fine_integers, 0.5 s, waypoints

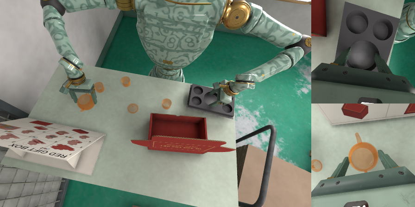R 495 -352 79, 33 7 -94, 18 -98 -1, 86. L 315 273 50, 0 -34 -94, -100 1 -1, 72. Base. Camera 754 41 771, -43 -7 -90, -22 97 4
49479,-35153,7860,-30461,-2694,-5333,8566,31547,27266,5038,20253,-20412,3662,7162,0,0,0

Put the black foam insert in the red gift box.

49487,-35148,7873,-30456,-2694,-5344,7577,31508,27235,6586,20233,-20409,3643,8199,2,-1,0
